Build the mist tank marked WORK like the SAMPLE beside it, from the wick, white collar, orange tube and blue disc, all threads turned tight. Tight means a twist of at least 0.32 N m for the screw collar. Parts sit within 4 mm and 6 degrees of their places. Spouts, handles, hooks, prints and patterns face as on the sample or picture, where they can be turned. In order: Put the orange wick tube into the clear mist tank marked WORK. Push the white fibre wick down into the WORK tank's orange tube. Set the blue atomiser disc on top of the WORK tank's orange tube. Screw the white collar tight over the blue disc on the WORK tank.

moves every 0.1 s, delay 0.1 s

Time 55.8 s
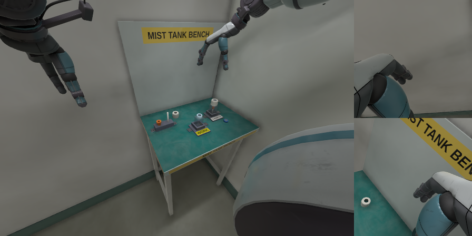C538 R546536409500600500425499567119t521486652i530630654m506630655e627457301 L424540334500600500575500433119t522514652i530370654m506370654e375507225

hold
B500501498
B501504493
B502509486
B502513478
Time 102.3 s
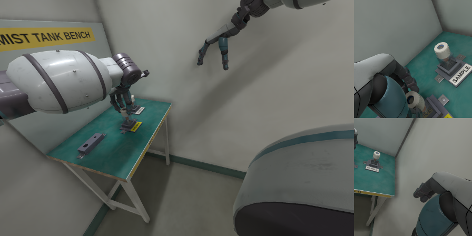C538 R547536409500600500425499567119t521486652i530630654m506630655e626458301 L435586380499600500580500440031t522467653i534417654m509416654e401526266

L500503498500553499500e467508464
L499502499501547499500t501484496m500507497e477491471
L499502499501540498500e487476479
L499502499500535498500e493482487
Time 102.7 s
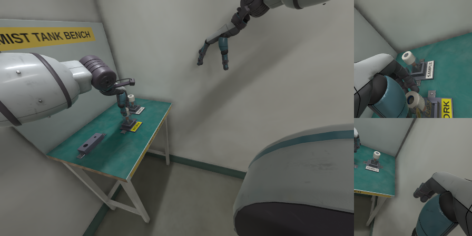C538 R547535409500600501425499567119t521486652i530630654m506630655e627457301 L435586379499600500513500401031t522467653i534417654m509416654e387522250

L499502499500534499500e494503493
L498502500500534499500
L498502500500534499500t501483496m500508498
L498502500500534499500
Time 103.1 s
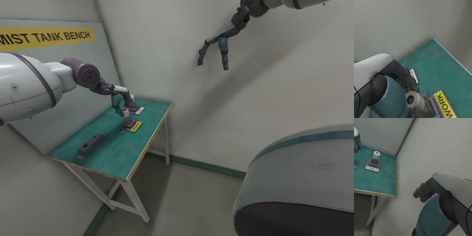C538 R546536409500600501425499567119t521486652i530630654m506630655e627457301 L435586379499600500463500407031t522467653i534417654m509416654e385529249

L499502500500535499500i498508498e508530514
L499502500499536499500
L498502500499537500500
L498502500499539500500
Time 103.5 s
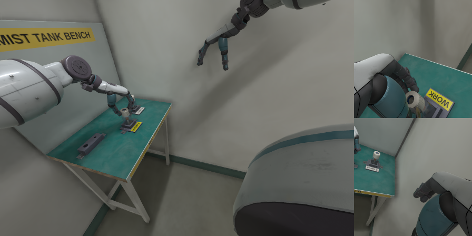C538 R546536409500600501425499567119t521486652i530630654m506630655e626457301 L434586379500600501421500438031t522467653i533416654m509416654e390540256

L499502501499540500500t500486497i499508498m500507498e535505536
L500502501499529500500t500494499i500503499m500503499e528493527
L500501500499511500500t500501500i500499500m500500501
L499501499499500501500m500499500
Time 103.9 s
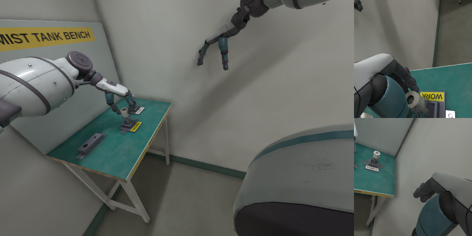C538 R546536409500600500425500567119t521486652i530630654m506630655e626457300 L434586379501600500404501473032t522468653i534416654m509415654e400540266

L499501500500496501500m500499500
L499501500500485500500t500501500i500499500
L500501500500471500500t500502500i500498500m500498500e473494472
L500500499500463500500t500506500i500494500m500494500e470481467
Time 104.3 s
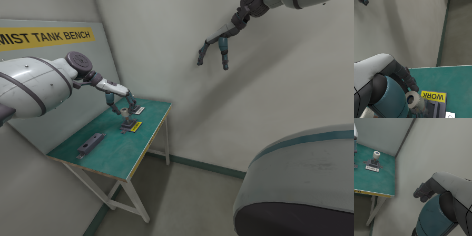C538 R547536409500600500425500567119t521486652i530630654m506630655e627457300 L434587379500600500412499452036t522470653i534414654m509413654e394539260

L501498499501462500500t500508500i500493500m500492500
L501498499501463499500t500506500m500495500e482468476
L502499500501465499500
L501499500501467500500m500501500
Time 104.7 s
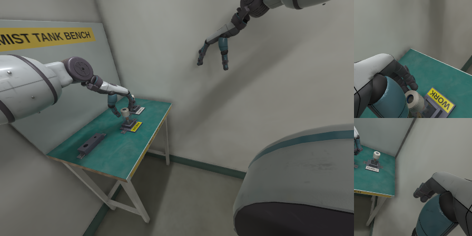C538 R546536409500600500425499567119t521486652i530630654m506630655e627458301 L434587379500600499451499413049t522477653i534407655m509406655e387526250

L501499500501468500500
L501498500501468500500e508458497
L501499500501468500500e511467503
L501499500501469500500e506490504
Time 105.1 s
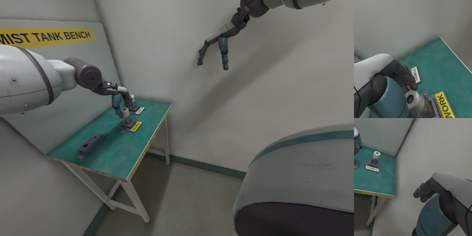C538 R546536409500600500425500567119t521486652i530630654m506630655e626457301 L435586379500600500496500400049t522477653i534407655m509407654e389510249

L501500501500469500500e502514508
Re501500500 L500501502500465501500e503530514
L500500502500458501500e512530524
L501500501500452501500
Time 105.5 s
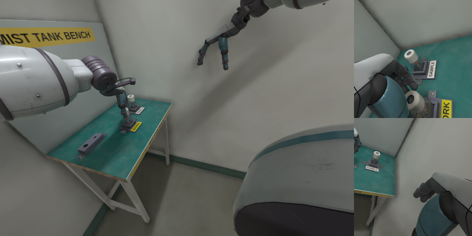C538 R546536409500600500425500567119t521486652i530630654m506630655e627458301 L435587380501600500548499412049t522477653i534407655m509407654e391520254

L502499502499447501500
L502499502499446502500
L501500501499451502500e540515539
L500500501499460502500t500498500i500502500m500502500
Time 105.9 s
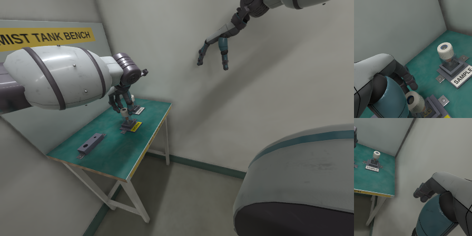C538 R546536409500600501425500567119t521486652i530630654m506630655e626458301 L435586380501600501595499470049t522477653i534407655m509407654e405523269

L500501500499477501500t500494500i500505500m500506500
L501500499499492501500t499491500i500509500m500505500
L500499499t499496500i500505500m500505500
Lt500497500i500505500m500505500
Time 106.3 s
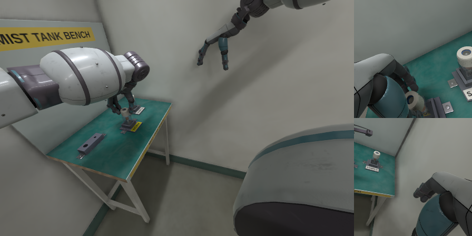C538 R546536409500600501425500567119t521486652i530630654m506630655e627458301 L435586380500600501600500491036t521470653i534414655m509413654e411526274

Lt500497500i500504500m500505500
Lm500501500
Lt501492498i499503499m500503498
Lt502480494i499508497m500509496
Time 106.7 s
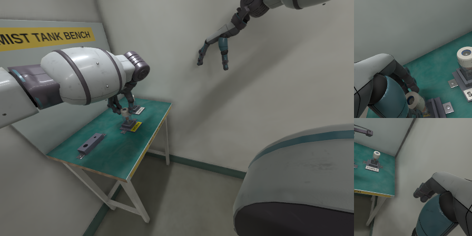C538 R546536409500600500425500567119t521486652i530630654m506630655e627458301 L435586380500600500600500490033t521469653i534417655m509415655e411526274

Lt502479494i499509497m500510496
L500500500500504500500t501484496i499508498m500508497
L500500500500519500500t501484496i499509498m500509497
L500501499500535500500
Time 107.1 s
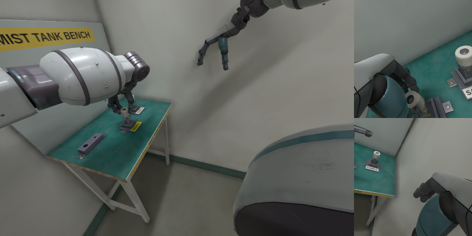C538 R546536409500600500425499567119t521486652i530630654m506630655e626458300 L435587380500600500598500478031t522467652i534417654m509416654e408525272

L499501498500548499500t501483496m500510497e458513465
L499501498500554499500t501481495i498510498m500511497
L499501498501554499500t501478494i498511497
L500501499501552499500e468506464
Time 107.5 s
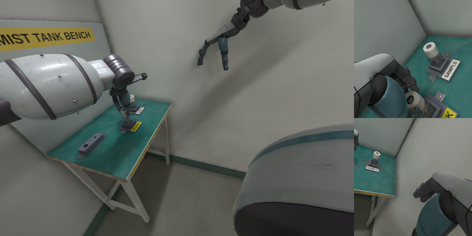C538 R546536409500600500425499566119t521486652i530630654m506630655e627458301 L435587380499600499557500418030t522467653i534417654m509416654e392531258

L499501499501546499500t501480495i498510498e478486471
L499501499501539499500t501481495i498509498e487475479
L499500499500535499500e493484488
L499501499500534498500t501483496i499509498m499509497e494503493
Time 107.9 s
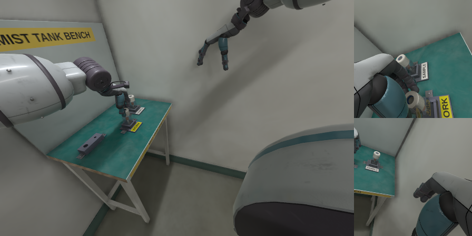C538 R546536409500600500425499567119t521486652i530630654m506630655e627458301 L435587379498600500499500400031t522468653i534417654m509416654e386523249

L498501500500533498500t501484496i499508498
L498501500500533499500
L498501500500534499500t500485496m500508497
L499501500500535499500
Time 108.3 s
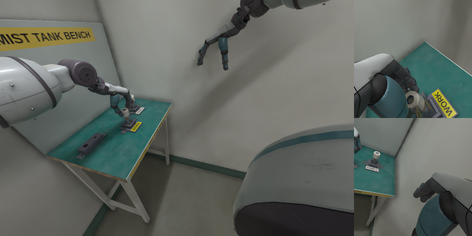C538 R547536409500600501425499567119t521486652i530630654m506630655e627458301 L435587379499600501456500410031t522468653i534417654m508416654e385530249

L499501500499536499500i499507498e515524519
L499501500499537500500
L499501500499539500500
L499502500499540500500t500486497m500507498e535501536
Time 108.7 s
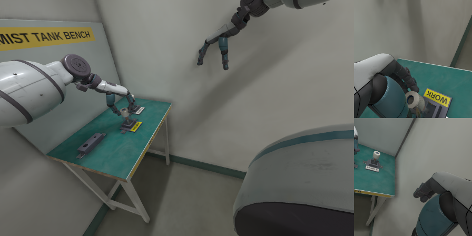C538 R547536409500600501425500567119t521486652i530630654m506630655e627457300 L434587379500600501416501446031t522468653i534417654m508416654e391541256

L500501501499527500500t500494499i500503499m500503499
L500501501499509501500t500501500i500499500m500500501
L499501499499499501500m500499500
L499500499499496501500t500501500
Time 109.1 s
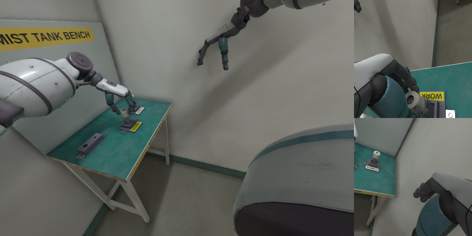C538 R546536409500600500425499567119t521486652i530630654m506630655e626458301 L434587379500600501404501473034t522469653i534416654m508415655e400542266

L500500500499496500500i500499500m500499499
L500500500500496500500t500502500i500498500m500498500
L500500500t500506500i500493500m500494500
Lt500507500i499491500m500492500
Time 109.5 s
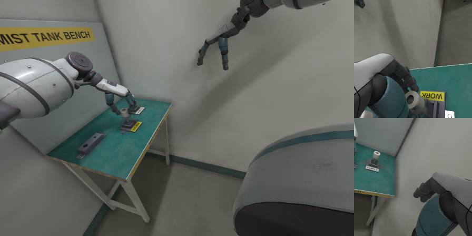C538 R547536409500600500425500567119t521486652i530630654m506630655e627458301 L434587379500600500405500468039t522471653i534413654m508412654e398542264

Li500494500
Li500498500m501498500
L500500500500499500500
L500500500500487500500e487495487
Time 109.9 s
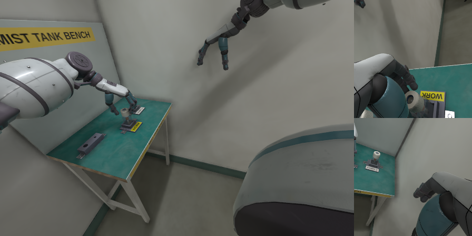C538 R546536409500600500425499567119t521486652i530630654m506630655e627458301 L434587379500600500406500467049t522477653i534407654m509407654e398542264

L500500500500473500500
L500499499500465500500e473481470
L501500499500463500500
L502499499501464499500e482467475
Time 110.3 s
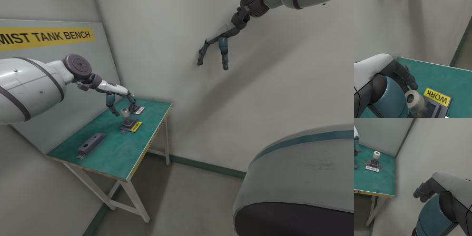C538 R547536409500600500425499567119t521486652i530630654m506630655e627458301 L434587379499600499431499428049t522477653i534407654m509407654e389534254

L503500500501465499500
L501499500501467500500
L501500500501468500500
L501500500501468500500
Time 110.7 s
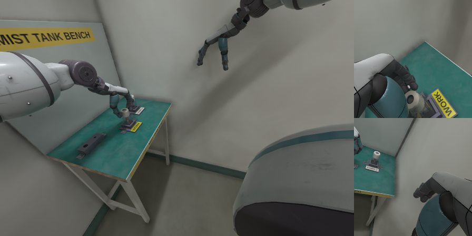C538 R546536409500600500425500567119t521486652i530630654m506630655e627458301 L434587379500600499474499403049t522477653i534407654m509407654e386519249

L502500500501468500500e505484502
Re501501499 L501500500500468501500e502508505
L500501501500468501500e502524510
L500500502500463501500e507531517
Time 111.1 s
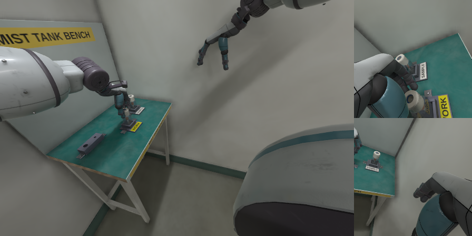C538 R547536409500600501425499567119t521486652i530630654m506630655e627458301 L435587379501600500522500402049t522477653i534407654m509407654e388519250

L501501501500455500500
L502500502500448501500
L502498502499445502500
L502500502499447502500e543498540
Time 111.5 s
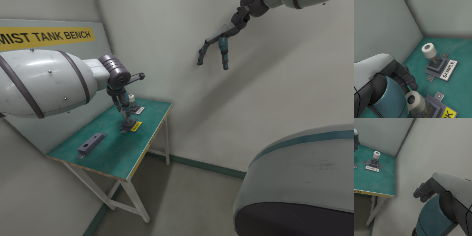C538 R547536409500600501425500567119t521486652i530630654m506630655e627458301 L435586380502600500582499442049t522477653i534407654m509407654e398523263

L501500501499453502500
L500500500499465502500
L500501500499482501500
hold
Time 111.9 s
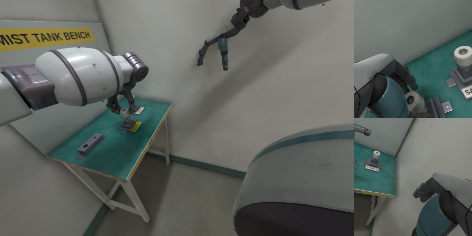C538 R546536409500600500425500567119t521486652i530630654m506630655e627458301 L435587380501600501599499490049t522477653i534407654m509407654e411525273

hold
hold
Lt500497500i500503500m500503500
Lt500493500i500506500m500506500
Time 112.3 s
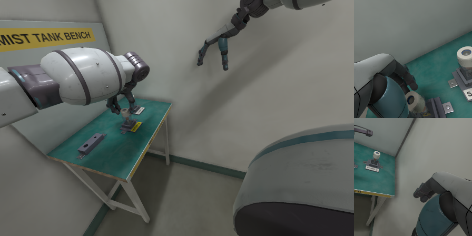C538 R546536409500600501425499567119t521486652i530630654m506630655e627458301 L435587380500600501600500490048t522476653i534408654m509408654e411525274

Lt500490500i500509500m500509500
Lt500497500i500501500m500501500
Lt501487498i499506499m499506498
Lt502475493i498511497m499512496
